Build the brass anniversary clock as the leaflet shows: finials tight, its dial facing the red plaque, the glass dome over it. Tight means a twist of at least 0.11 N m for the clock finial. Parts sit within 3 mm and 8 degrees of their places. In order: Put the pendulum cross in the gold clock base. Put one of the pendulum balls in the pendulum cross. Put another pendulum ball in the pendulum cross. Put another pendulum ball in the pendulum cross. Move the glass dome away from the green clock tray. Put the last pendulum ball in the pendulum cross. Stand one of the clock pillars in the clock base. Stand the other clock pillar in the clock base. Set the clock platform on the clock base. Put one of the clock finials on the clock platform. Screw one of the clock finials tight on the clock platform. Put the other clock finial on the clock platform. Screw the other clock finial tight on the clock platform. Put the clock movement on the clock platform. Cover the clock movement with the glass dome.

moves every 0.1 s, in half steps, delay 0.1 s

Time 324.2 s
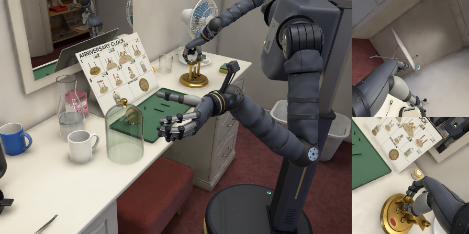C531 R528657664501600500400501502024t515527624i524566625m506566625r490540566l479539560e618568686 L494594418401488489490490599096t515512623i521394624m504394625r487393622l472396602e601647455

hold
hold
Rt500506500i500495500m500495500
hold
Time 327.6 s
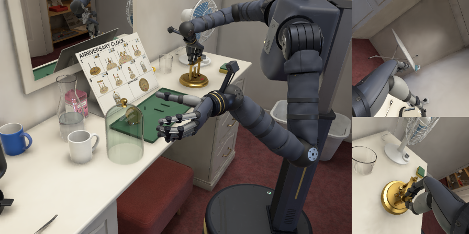C531 R527657664500600500554500584013t513532624i524560625m506559625r490542556l478542551e582595680 L494594418401488489490490599096t515512623i521394624m504394625r487393622l472396602e601647455

Rt501494500i500507500m500506500r500499502l500499501
Rt502496500r500499506l501498505
Rm501504500r500499506l500498504
Rl501498504
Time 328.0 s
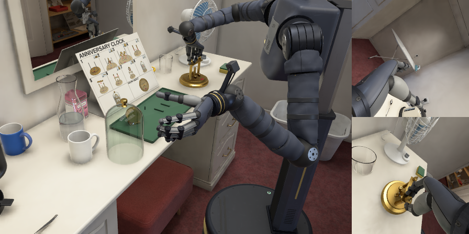C531 R527657664500600500554500584023t514527624i524566625m506565625r490541560l478540554e582595680 L494594418401488489490490599096t515512623i521394624m504394625r487393622l472396602e601647455

R500500500500498500500r500500502l500499504
R500500500500470500500r500500502
R500500498500432500500r500500502
R502500498500408500500r500500502l500500502
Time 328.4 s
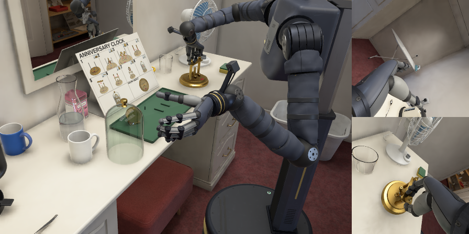C531 R527657664500600500540500592024t515527624i524566625m507566625r490541563l478539558e585593681 L494594418401488489490490599096t515512623i521394624m504394625r487393622l472396602e601647455

R504500500500402500500r500500502
R502498500500402500500
R502500500500402500500
R502500500500402500500
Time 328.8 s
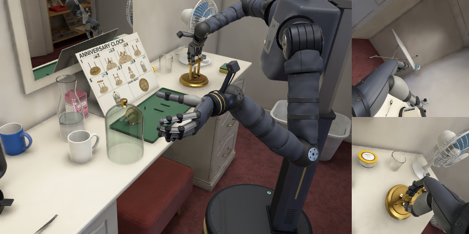C531 R527657664501600500469500595024t515527624i524566625m507566625r490541566l478539560e600585686 L494594418401488489490490599096t515512623i521394624m504394625r487393622l472396602e601647455

R502500500498402502500
R500498502498402502500
R502498502498402500500
R502498502498414502500
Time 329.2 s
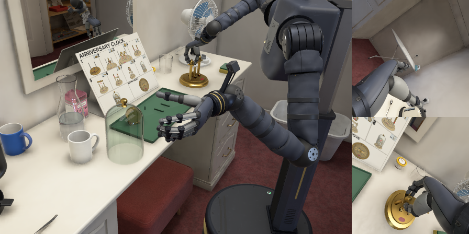C531 R528658664502600500409501541024t515527624i524566625m507566625r490541566l478539560e614573687 L494594418401488489490490599096t515512623i521394624m504394625r487393622l472396602e601647455

R500498502498430502500
R500500502498440502500
R498498504500452502500e502480498
R498498504500474502500
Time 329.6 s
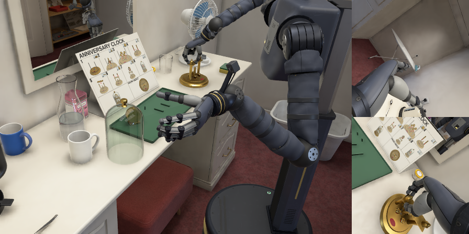C531 R528658664501600500400501500024t515527624i524566625m507566625r490541566l478539560e617568686 L494594418401488489490490599096t515512623i521394624m504394625r487393622l472396602e601647455

hold
hold
Rt500504500i500495500m500496500
hold
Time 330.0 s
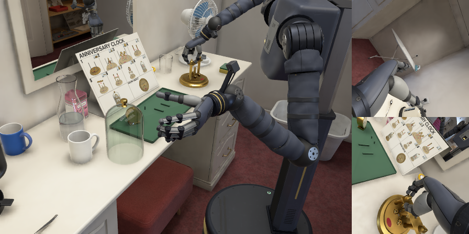C531 R528657664500600500400500493024t515527624i524566625m507566625r490541566l478539560e617567686 L494594418401488489490490599096t515512623i521394624m504394625r487393622l472396602e601647455

Rt500504500i500495500
Rt500504500i500495500m500496500
Ri500495500m500496500
Rt500503501i499494500m500496501
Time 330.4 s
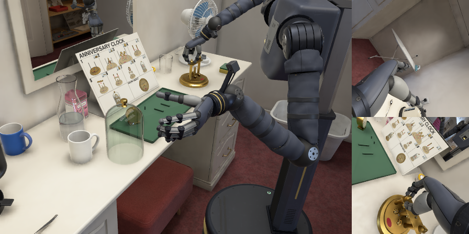C531 R528657664500600500400500493012t515533624i524560626m507561625r490541566l478539560e617567686 L494594418401488489490490599096t515512623i521394624m504394625r487393622l472396602e601647455

Rt500504500i499500499m500496500
Rt500501500i499498499m499500500
Rt501505498i499495499m500498499l501500499
Rt501508497i499493498m500496498r500500497l501500497
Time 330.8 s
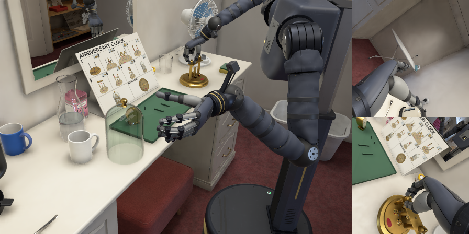C531 R528657664500600500400500493011t515534625i524559626m506560625r490541566l478539560e617567686 L494594418401488489490490599096t515512623i521394624m504394625r487393622l472396602e601647455

R500500500500510500500m500496498
R502500500500532498500t501509498i499493498m500495498
R502500498500550498500r500500497l501501497
R500500498500558500500
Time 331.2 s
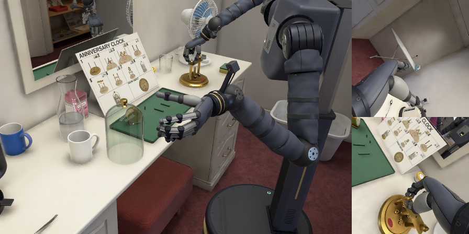C531 R528657664501600500401501514008t514535624i524558626m507559625r490541562l479539556e617569686 L494594418401488489490490599096t515512623i521394624m504394625r487393622l472396602e601647455

R500500500500572500500t501509497i498493498r500500497
R500500500502588500500t502511496m499494497r500500497l500500498
R500500500502598500500t502512496i498492497m499493497l500500498
R500500500500600500500r499501497l500500498
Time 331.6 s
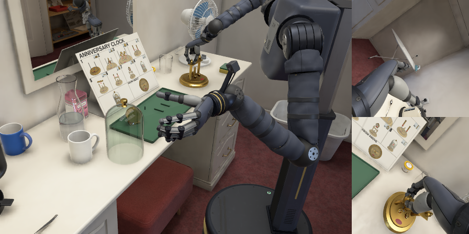C531 R527657664500600500427500569008t514535624i524557626m506558625r491541559l479540553e609577687 L494594418401488489490490599096t515512623i521394624m504394625r487393622l472396602e601647455

R500500500500598500500m500494498l500501498
R500500500500598498500m500495498e421560485
R500500500500600498500
R500500500500598498500t502511497i498494498r500501499l500501499
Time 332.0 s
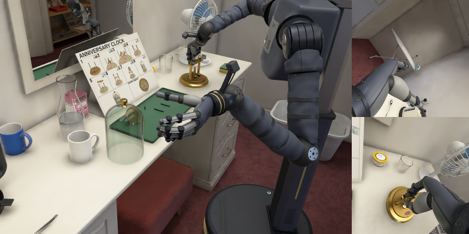C531 R527657664499600499483501599008t514535624i524557626m506558625r490541557l479541551e594590684 L494594418401488489490490599096t515512623i521394624m504394625r487393622l472396602e601647455

R500500500500598498500t502512496
R500500500500594498500t502510497i499495498m500496498e440520479
R500498500500562498500t501504499i500498499m500498499
Rt500499500i500501500m500501500r500499501l500499501e484494497
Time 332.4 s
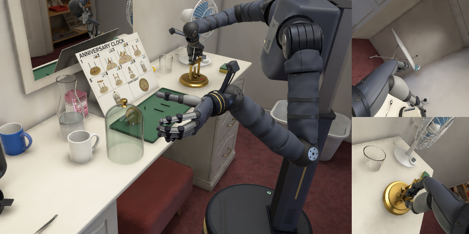C531 R527657664500600500552500585008t514534624i524557626m507558625r490542556l478542551e582596680 L494594418401488489490490599096t515512623i521394624m504394625r487393622l472396602e601647455

Rt500498500i500502500m500502500
Rt500497500i500503500m500503500
R500500500500500500500t500496500i500504500m500504500
Rt501494500i500508500m500506500r500500503l501500502
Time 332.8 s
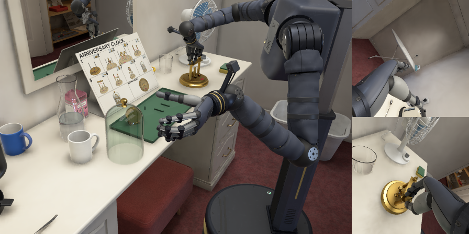C531 R527657664500600500554500584014t514531624i524560626m507561625r490541557l478541552e582595680 L494594418401488489490490599096t515512623i521394624m504394625r487393622l472396602e601647455

Rt501496500r500499504l501499505
Ri499504500
Rr500499505l500499502
R500500498500496500500r500500504l500500502
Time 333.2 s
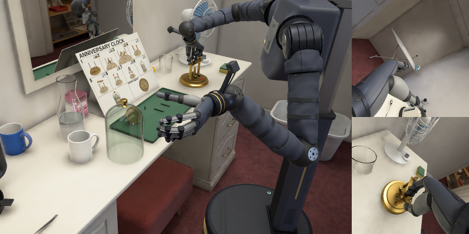C531 R527657664500600500554500584024t515527624i524567626m507566625r490540561l479540556e582595680 L494594418401488489490490599096t515512623i521394624m504394625r487393622l472396602e601647455

R500500498500462500500
R502500500500424500500r500500502
R504500500500406500500r500500502l500500502
R504500500500404500500
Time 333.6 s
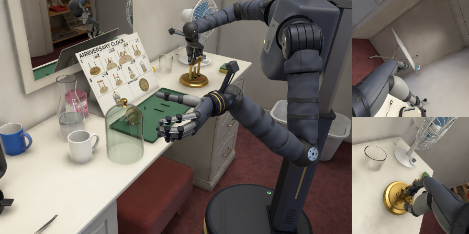C531 R527657664500600500519500598025t515527624i523567626m507566625r490540565l478540558e589591683 L494594418401488489490490599096t515512623i521394624m504394625r487393622l472396602e601647455

R502498500500402502500
R500498500500402502500
R502500500500402500500
R502500500498402500500
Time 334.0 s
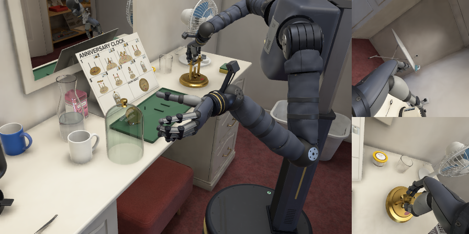C531 R528658664501600501441500581025t515527624i523567626m507566625r490540566l478540559e605581687 L494594418401488489490490599096t515512623i521394624m504394625r487393622l472396602e601647455

R502498502498402500500
R502498502498404502500
R500500502498418502500
R500500504498434502500
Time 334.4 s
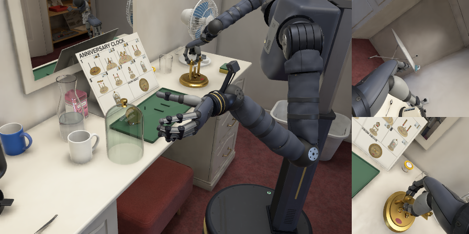C531 R528657664501600501405501531025t515527624i523567626m507566625r490540566l478540559e616571686 L494594418401488489490490599096t515512623i521394624m504394625r487393622l472396602e601647455

R500498504498440502500
R498498504500456502500e500482498
R498498502500480502500
hold
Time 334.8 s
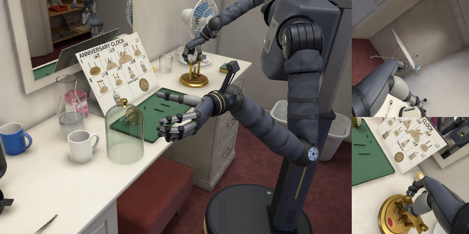C531 R528657664500600500400500493025t515527624i523567626m507566625r490540566l478540559e617567686 L494594418401488489490490599096t515512623i521394624m504394625r487393622l472396602e601647455

hold
R500500500500500500500t500505500i500494500m500495500
hold
Rt500505500i500494500m500495500
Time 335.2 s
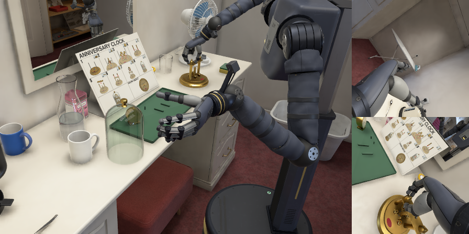C531 R528657664500600500400500493020t515529624i524564626m507564625r490540566l478540559e617567686 L494594418401488489490490599096t515512623i521394624m504394625r487393622l472396602e601647455

Rt500505500i500494500m500495500
Rt500504500i500494500m500495500
Rt500504500i500498499m500495500
R502502500500512498500t501503499i499496498m500499499
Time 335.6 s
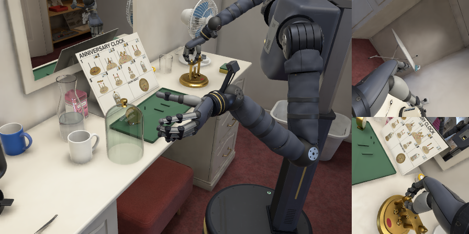C531 R527657664500600500400500493011t515533625i524559626m507559626r490540566l478540559e617567686 L494594418401488489490490599096t515512623i521394624m504394625r487393622l472396602e601647455

R502502498500536498500t501508497i499495498m499497498r500500498l501500499
R502500498500552500500t502513496i499492498m499495497r500500497l501500497
R502500500500562502500m499493497
R500500500500576500500r500500497
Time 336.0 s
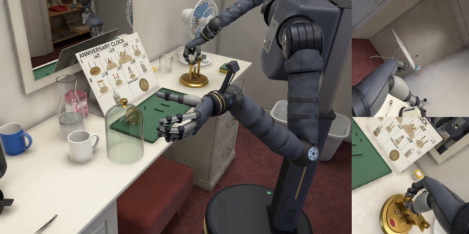C531 R528657664501600500402501521008t515535624i524558626m506559625r490540564l479540557e616570686 L494594418401488489490490599096t515512623i521394624m504394625r487393622l472396602e601647455

R498500500500592500500i498492497r500500497l501500498
R498498500502598500500l501501498
R498498500502598498500r500500497l500501498
R498500500500598498500
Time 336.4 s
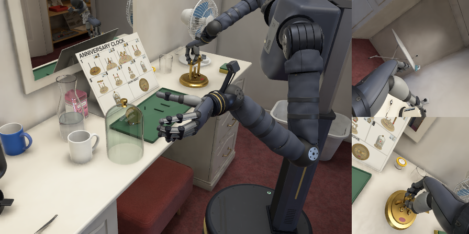C531 R528657664500600499444500583007t514535624i524557625m506558625r490540561l479540554e605582686 L494594418401488489490490599096t515512623i521394624m504394625r487393622l472396602e601647455

R500500500500598498500r500501497l500500498e421556485
R500498500500600498500
R498498500502600498500t503512496r500501498l500501498
R498500500502598498500
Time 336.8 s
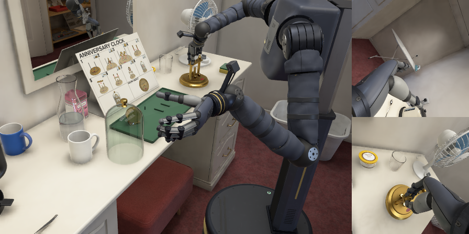C531 R527657664500600500515501599007t514535624i524557625m506558625r490541558l479541552e589593682 L494594418401488489490490599096t515512623i521394624m504394625r487393622l472396602e601647455

R500498500500588498500t502508497i499495498m500497498l500500499e444516479
R500498500500554500500t501502500i500499500m500499500l500499500
Rt500499500i500501500m500501500r500500501l500499501
Rt500498500i500503500m500502500
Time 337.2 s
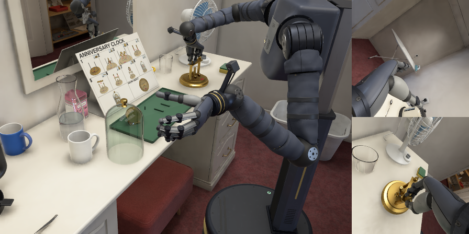C531 R527657664500600500554500584009t514534624i525558626m505559625r490541558l478540552e582596680 L494594418401488489490490599096t515512623i521394624m504394625r487393622l472396602e601647455

Rt500497500i500504500m500503500
Rt500496500i500505500m500505500
Rt501494500i499507500m500506500r500500503l501499503
Rt501496500r500500504l501499504
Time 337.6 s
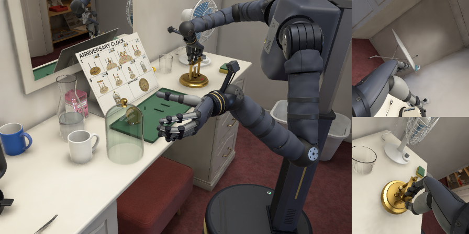C531 R527657664500600500554500584017t514531624i525562626m506562625r490541558l478540553e582596680 L494594418401488489490490599096t515512623i521394624m504394625r487393622l472396602e601647455

Ri499503500m501503500l500499503
Rl500500502
Rr500500502l500500502
hold
Rr499500502l500500502
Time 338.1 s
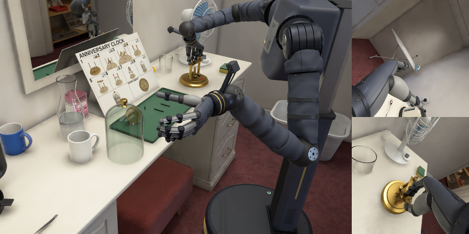C531 R527657664500600500553500584024t514527624i524567626m506566625r490541564l479539558e582596680 L494594418401488489490490599096t515512623i521394624m504394625r487393622l472396602e601647455

Rr499500502l500500502
hold
R500500500500492500500
R500500500500456500500
R502500500500420500500
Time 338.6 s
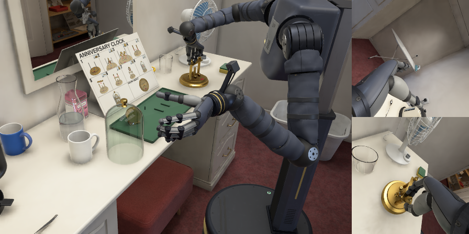C531 R527657664500600500534500594024t514527624i524567626m507566625r490541565l478539560e583595681 L494594418401488489490490599096t515512623i521394624m504394625r487393622l472396602e601647455

R504500500500404500500
R504500500500402500500
R502500500500402500500r500499501
R502498500500402500500
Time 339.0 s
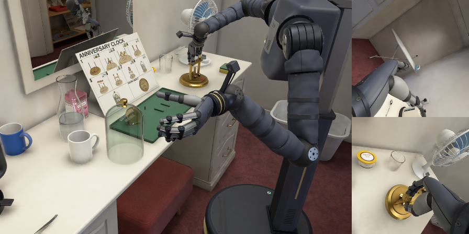C531 R527657664501600500471500596024t514527624i524567626m507566625r490541566l478539560e597586685 L494594418401488489490490599096t515512623i521394624m504394625r487393622l472396602e601647455

R502498500498402500500
R502500500498402500500
R502500500498402502500
R502498502498406502500
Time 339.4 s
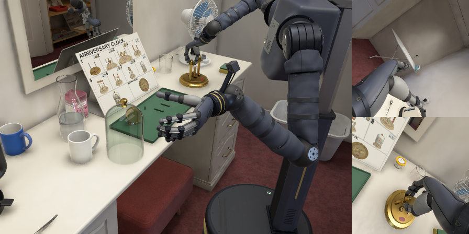C531 R528658664501600500414501551024t514527624i524567626m507566625r490540566l478539560e613574687 L494594418401488489490490599096t515512623i521394624m504394625r487393622l472396602e601647455

R502498502498420502500
R500500502498434502500
R498500502498442502500
R498498504500462502500
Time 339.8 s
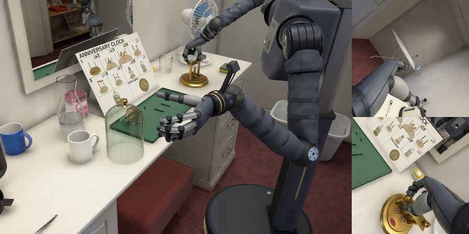C531 R528658664501600500400501500024t514527624i524567626m507566625r490540566l478539560e618568686 L494594418401488489490490599096t515512623i521394624m504394625r487393622l472396602e601647455

R498498504500484502500
hold
Rt501502500i500498500m500499500
Rt501505500i500494500m500496500
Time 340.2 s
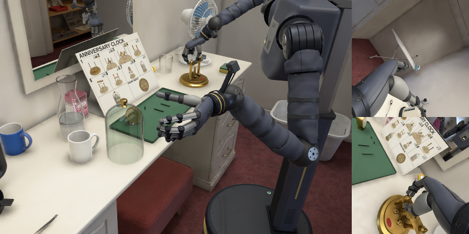C531 R528657664500600500400500493024t515528624i524566626m507566625r490540566l478539560e618568686 L494594418401488489490490599096t515512623i521394624m504394625r487393622l472396602e601647455

hold
Rt500504500i500494500m500496500
Rt500504500i500494500m500496500
Rt500504500i500499499m500496500
